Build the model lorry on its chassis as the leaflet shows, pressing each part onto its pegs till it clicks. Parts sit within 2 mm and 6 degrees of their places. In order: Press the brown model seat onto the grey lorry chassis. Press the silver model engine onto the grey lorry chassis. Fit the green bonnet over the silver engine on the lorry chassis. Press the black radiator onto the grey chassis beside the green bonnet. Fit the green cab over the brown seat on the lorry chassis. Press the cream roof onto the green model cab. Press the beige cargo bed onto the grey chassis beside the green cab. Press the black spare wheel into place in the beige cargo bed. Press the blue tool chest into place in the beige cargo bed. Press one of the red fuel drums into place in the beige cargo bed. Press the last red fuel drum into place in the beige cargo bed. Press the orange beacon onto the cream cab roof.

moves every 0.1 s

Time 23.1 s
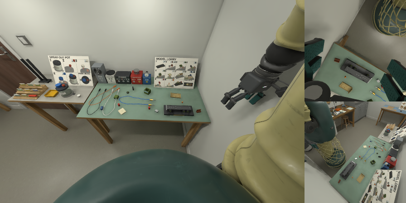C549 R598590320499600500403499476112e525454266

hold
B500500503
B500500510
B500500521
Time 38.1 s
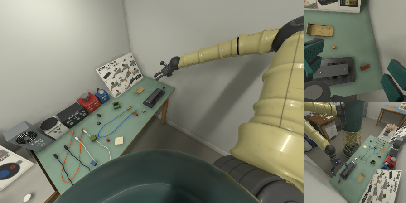C549 R522635440464579550581500559112e624531344

R510519522497486497460e507532509
R512522521496485497460e513546509
R511525520497484497477
R507529516497483497500
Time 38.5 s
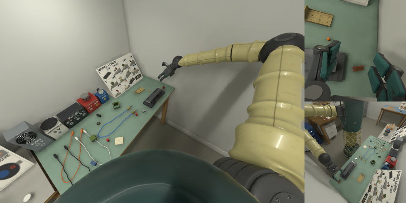C549 R527645449458583537566500575066e626547348

R504534510497483496500
R502538506498483496500
R501538503498484497500
R500534500499487497500
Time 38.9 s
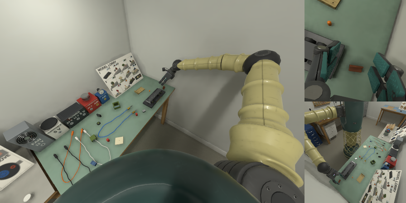C549 R529661452455587522545501589066e623564353

R499525499500491497500
R498512499500496499500
hold
hold
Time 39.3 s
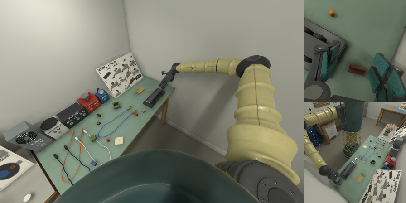C549 R529668452455588518538500593066e622569355

hold
hold
R499499499
hold
hold
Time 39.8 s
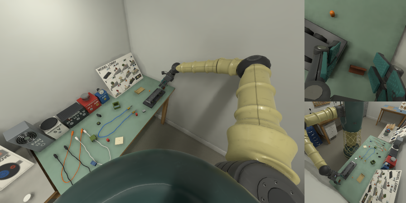C549 R528668452455588518538500593066e622569355

R502501503
R505502507
R505503508
R504504507500500499488
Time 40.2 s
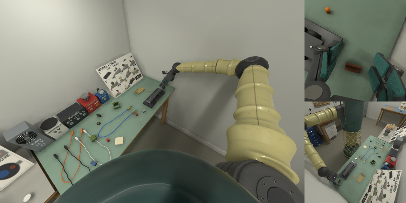C549 R530669455456588518538500593066e621570355

R502508504
R500512501
R500514500
R500514500
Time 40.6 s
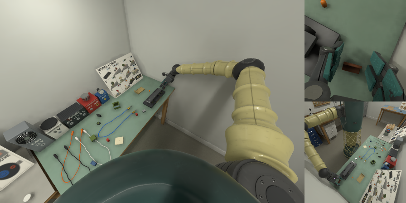C549 R531674456456588518538500593054e619573357

R500510499
R499506499
hold
R499500500
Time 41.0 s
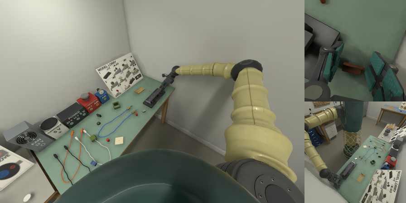C549 R531677456456588518538500593054e619575357

R499500500500500500476
hold
hold
hold
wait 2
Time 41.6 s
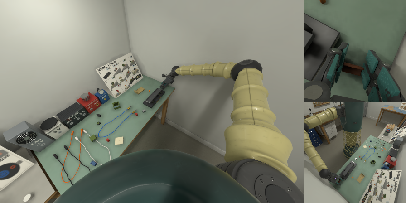C549 R531677456456588518538500593037e619575357

R500489500500505500490
R499479500500511500500
R498475497500515500500
R496477495500517499500
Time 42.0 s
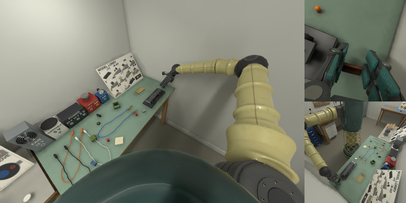C549 R530670456459588524551500586037e620567356

R495480493500517499500
R494482490500517499500e489459499
R493484488500518499500e484456499
R491485487500518500500e478456500
